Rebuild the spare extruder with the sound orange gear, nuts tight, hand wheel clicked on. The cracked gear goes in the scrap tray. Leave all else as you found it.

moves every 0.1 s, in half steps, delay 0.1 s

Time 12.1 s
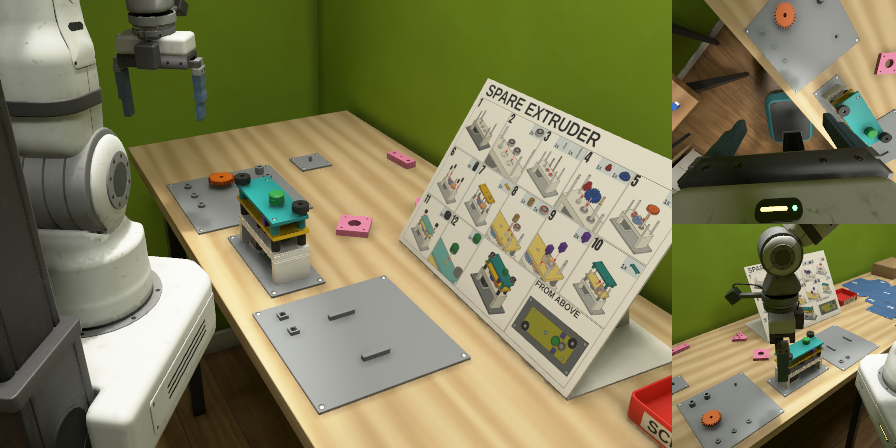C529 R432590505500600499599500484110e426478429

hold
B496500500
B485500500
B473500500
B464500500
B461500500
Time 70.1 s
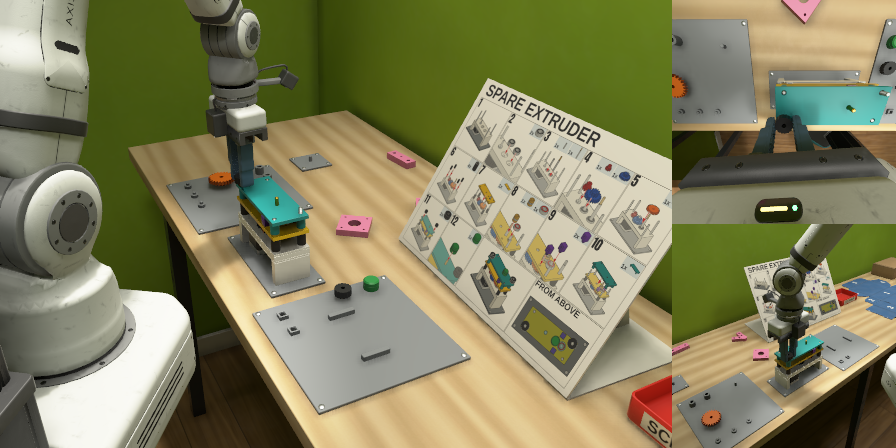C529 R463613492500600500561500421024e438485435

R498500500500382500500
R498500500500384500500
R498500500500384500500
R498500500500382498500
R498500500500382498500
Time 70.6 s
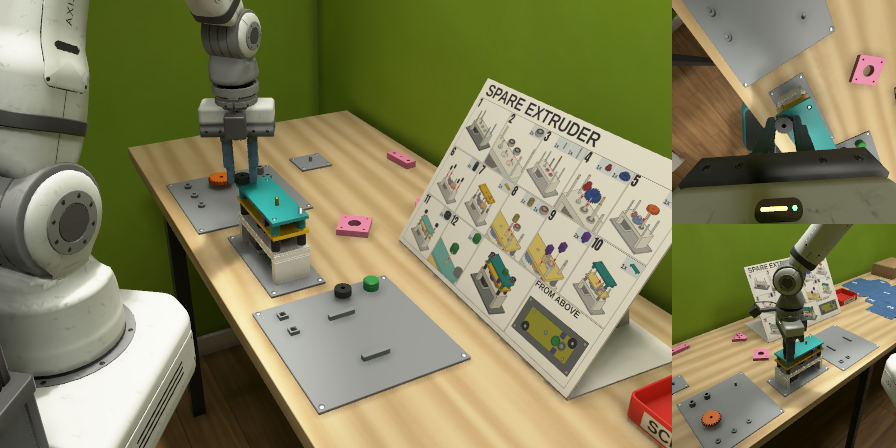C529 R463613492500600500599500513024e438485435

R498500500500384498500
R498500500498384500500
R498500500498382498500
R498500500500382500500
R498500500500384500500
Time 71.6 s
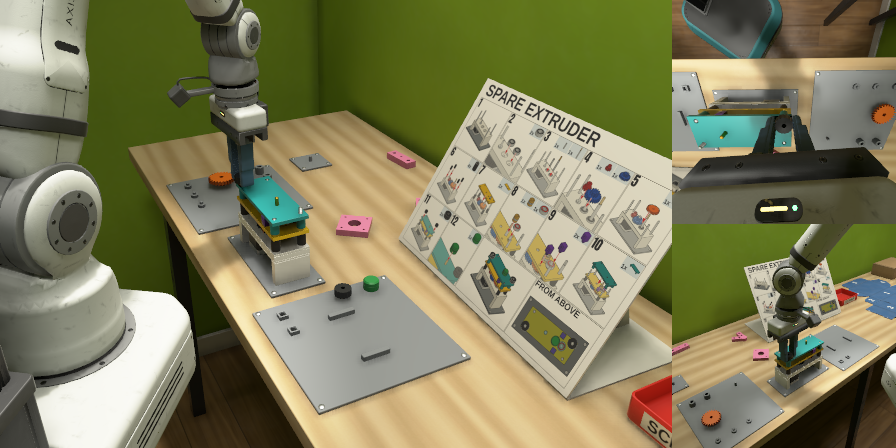C529 R463613492500600500439500579024e438485435

R498500500500472500500
hold
hold
R498500500500502500510
R498500500500502500508
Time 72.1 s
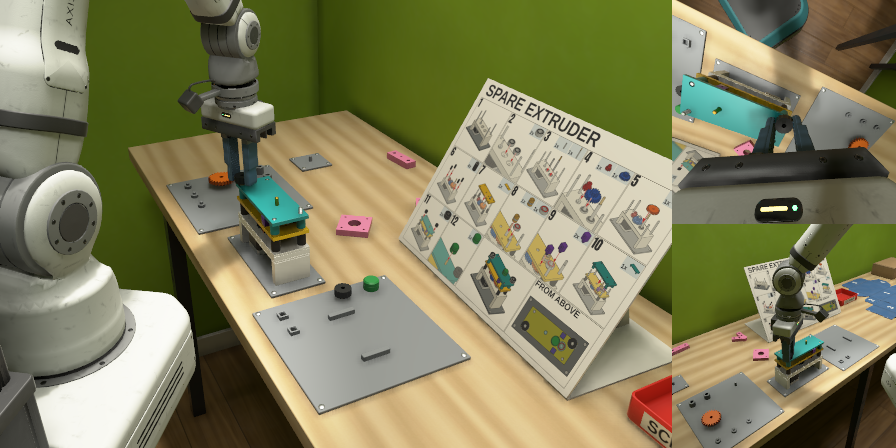C529 R463613492500600500417500556024e438485435

hold
hold
R500498500500508500500
R500498500500546500500
R500500500500588500500
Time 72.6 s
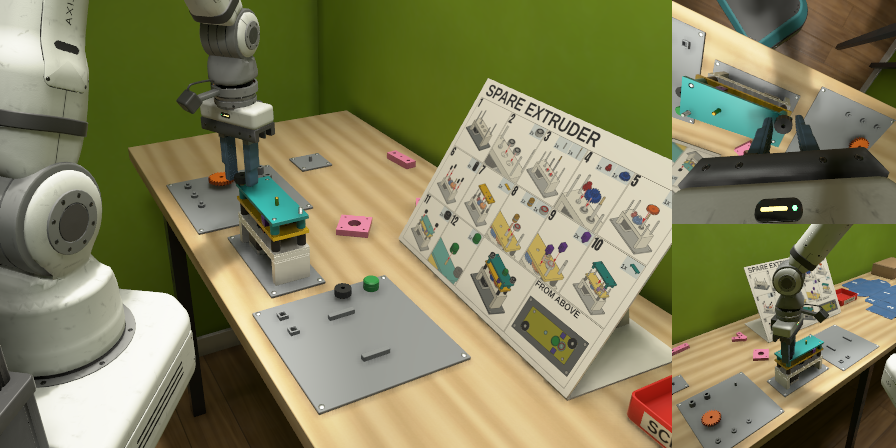C529 R462613492500600500419500558032e438485435

R502500500500612500500
R502500500500616500500
R500500500502616500500
R500500500502616500500
R500500500500616502500
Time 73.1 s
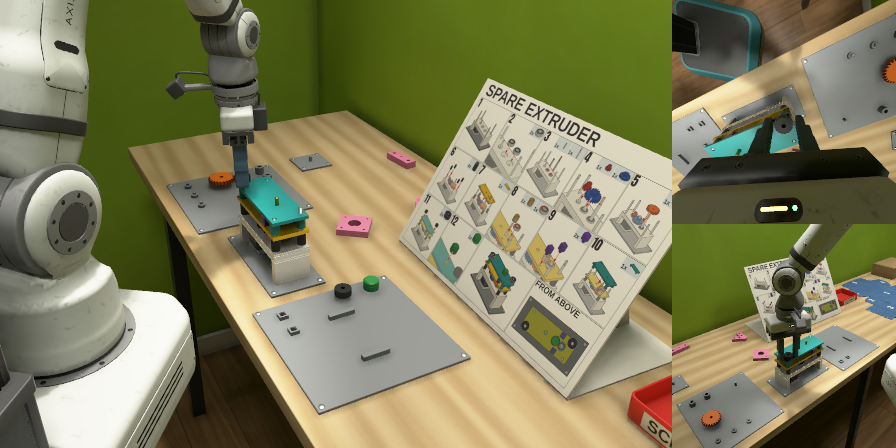C529 R463613492500600500497500600032e438485435

R500500500500616502500
R500500500500616500500
R498498498500616500500
R498498498500616500500
R500500500500616500500
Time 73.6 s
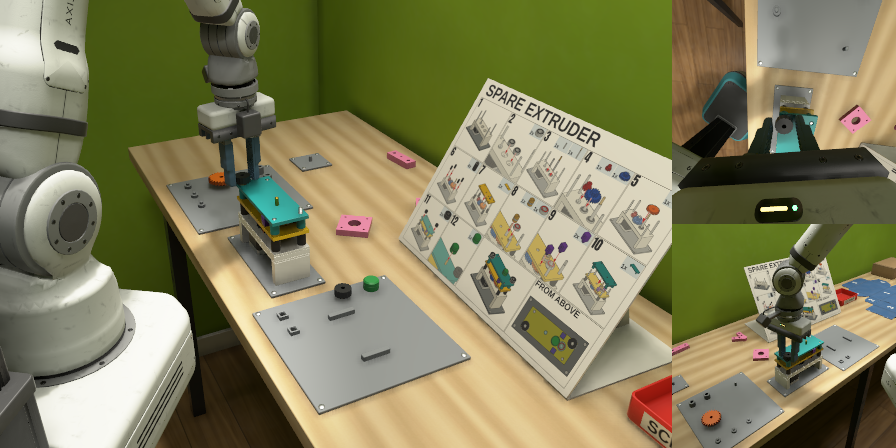C529 R462613492500600500585500553032e438485435

R500500500500616502500
R500500500502616502500
R502500500500616500500
R500500500500616500500
R500500500500616500500
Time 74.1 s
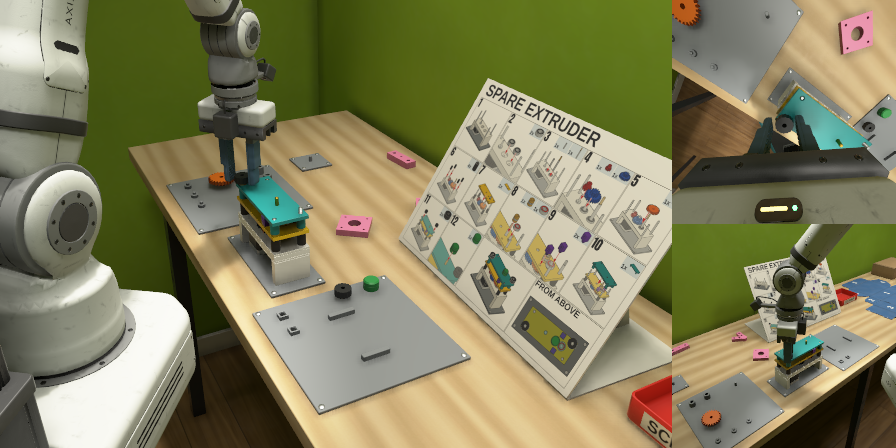C529 R463613492500600500588500453032e438485435

R500500500500618500500
R500500500500618500500
R500500500502616500500
R500498500502616500500
R500498498502616502500
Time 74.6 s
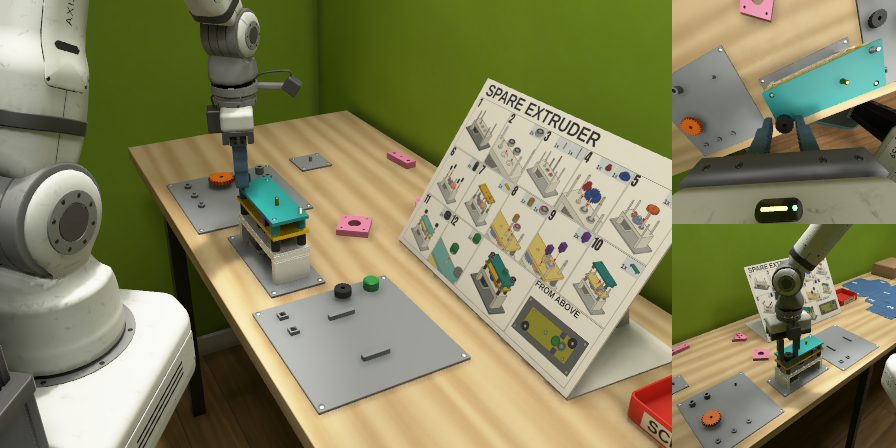C529 R463613492500600500503500400032e438485435

R500500500500616502500
R500500500500616500500
R500500500500616500500
R500500500500616500500
R500500500500616500500
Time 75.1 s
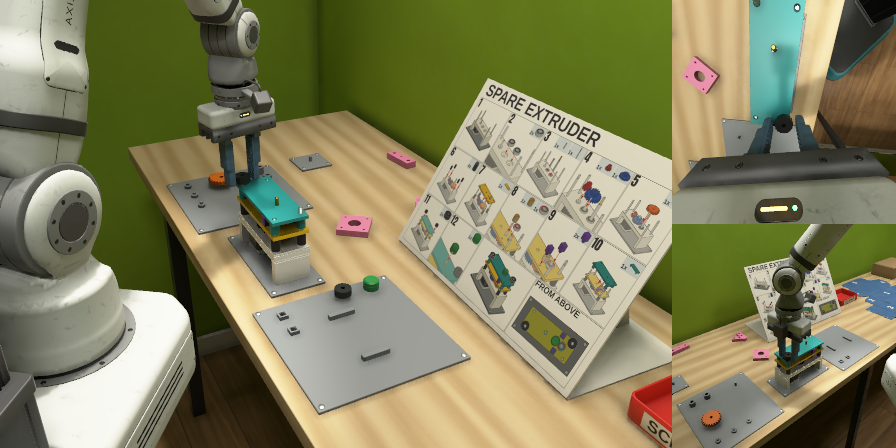C529 R463613492500600500415500447032e438485435

R500500500500608500500
R500500500502570500500
hold
R500500500500504500500
R498498500500500500487
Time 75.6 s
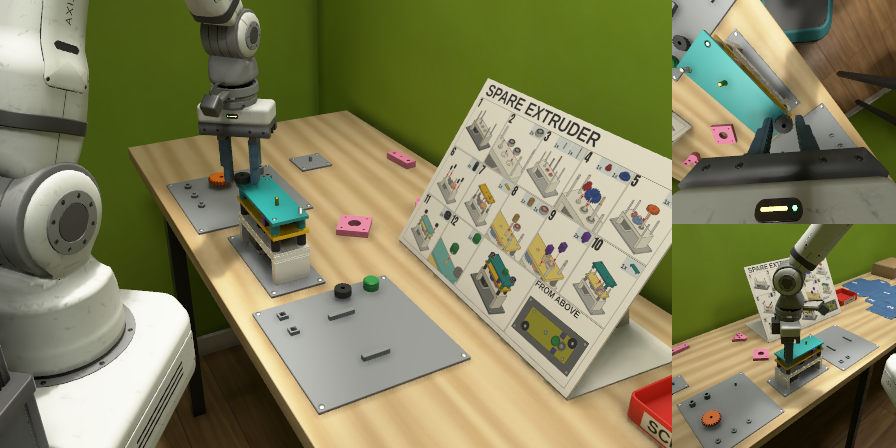C529 R463613492500600500401500517032e438485435

hold
hold
R498500500
R498500500500492500500
R498500500498454500494
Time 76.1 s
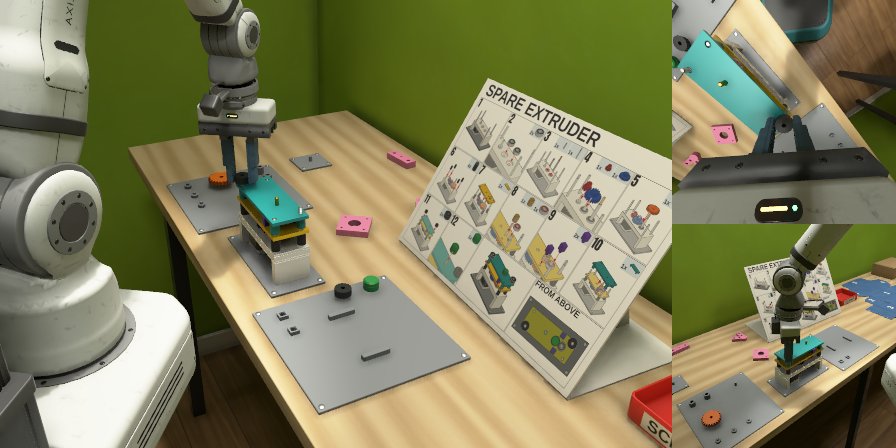C529 R463613492500600500401500517024e438485435

R498500500498410500500
R498500500500388500500
R498500500500382500500
R498500500500382500500
R498500500500382500500
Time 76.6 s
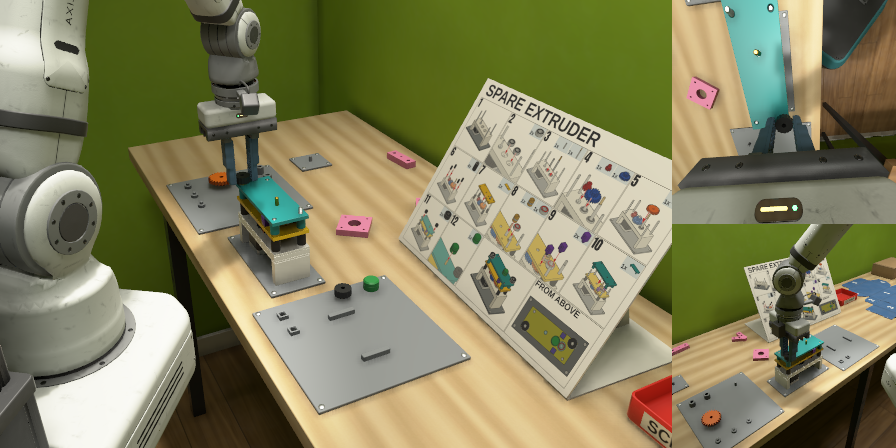C529 R463613492500600500415500447024e438485435

R500500500500384500500
R500500500500384500500
R500500500500384498500
R500500500500384498500
R500500500500384500500
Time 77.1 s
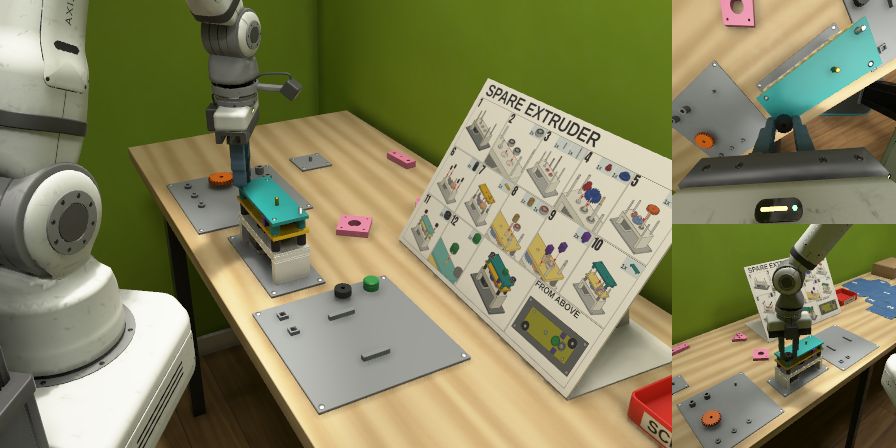C529 R463613492500600500504500400024e438485435

R500500500500384500500
R500500500500382500500
R500500500500382498500
R500500500500384498500
R498500500500384498500
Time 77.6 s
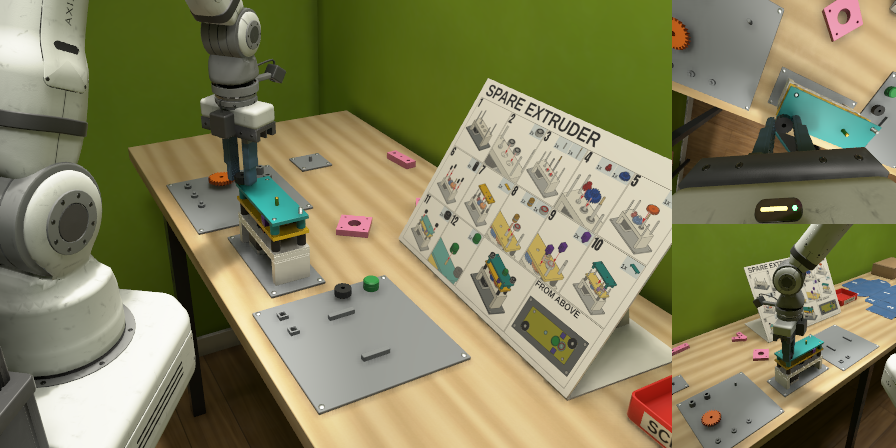C529 R463613492500600500588500453024e438485435

R498500502498384500500
R498500502498384498500
R498500502500384498500
R498500502500384500500
R498500500500384500500
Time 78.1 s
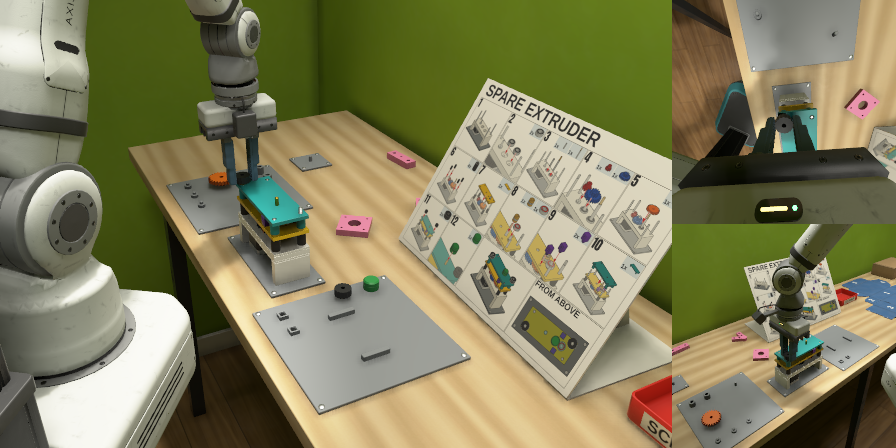C529 R463613492500600500585500553024e438485435

R498500500500382500500
R498500500500382500500
R498500500500384500500
R498500500500384500500
R498500500500384500500
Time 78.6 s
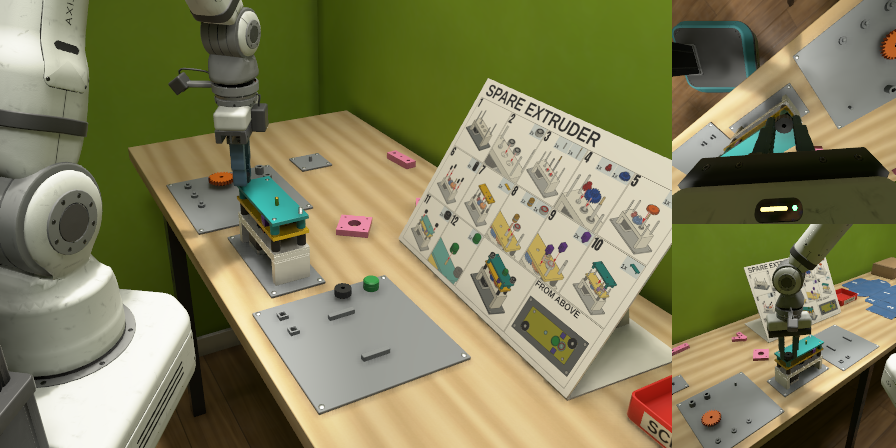C529 R463613492500600500497500600024e438485435

R498500500500384500500
R498500500500392500500
R498500500500430500500
R498500500500472500500
hold
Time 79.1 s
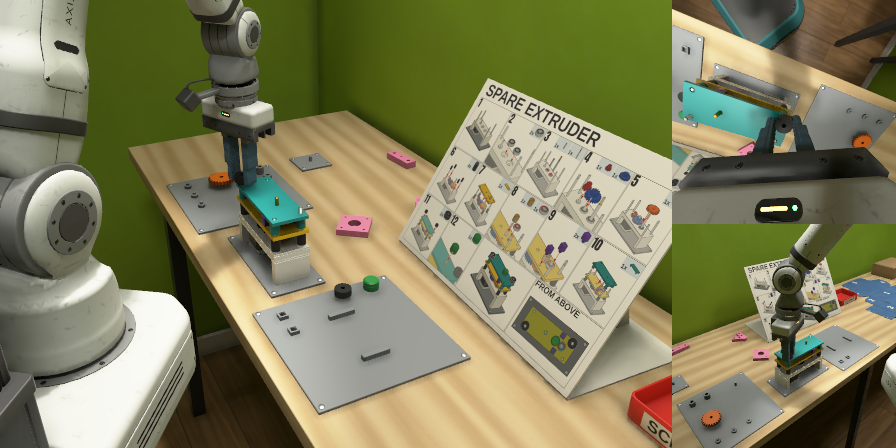C529 R463613492500600500419500559024e438485435

hold
R498500500500500500510
R498500500500500500508
hold
hold
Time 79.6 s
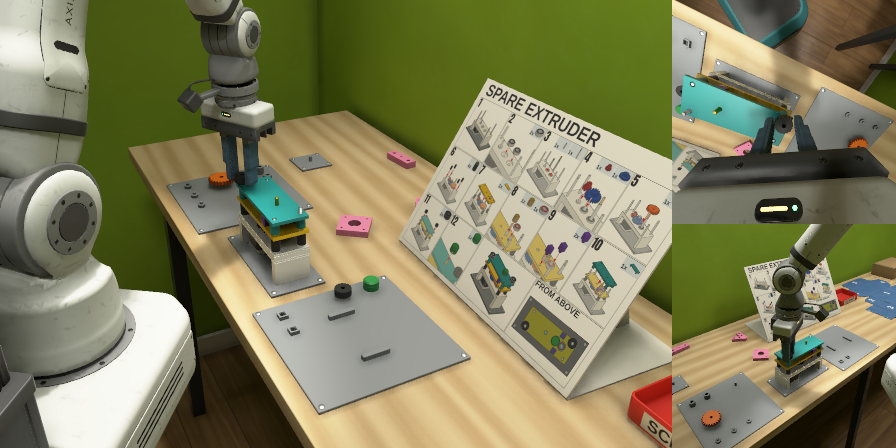C529 R463613492500600500417500556032e438485435

R500500500500508500500
R500500500500548500500
R500500500500590500500
R500500500500612500500
R500500500500616500500
